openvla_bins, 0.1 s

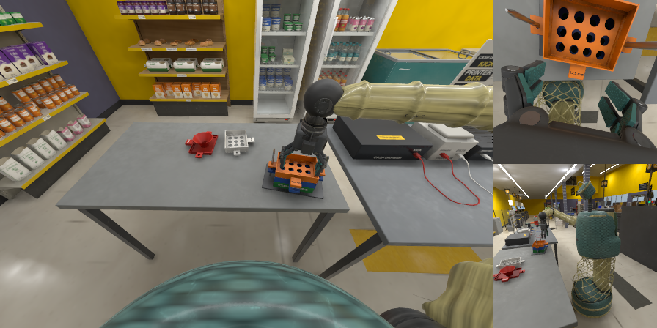R 181 7 555, -1 70 71, 95 23 -22, 100. Base. Head -1 45. Camera 567, 0 -71 -71

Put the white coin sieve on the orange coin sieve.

125 119 131 127 146 146 228 128 128 128 128 128
